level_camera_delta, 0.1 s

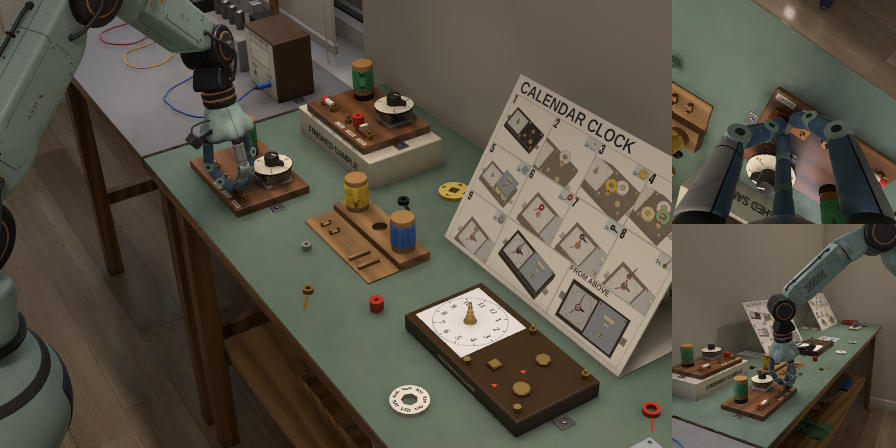R -233 929 1537, 12 98 -17, -49 20 85, 9, tips 0 -6 145, 14 7 146, -14 7 146. Camera 979, -3 56 83, 100 6 0

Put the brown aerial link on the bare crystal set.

R498504501493500487491t500500499i494498498m505499498
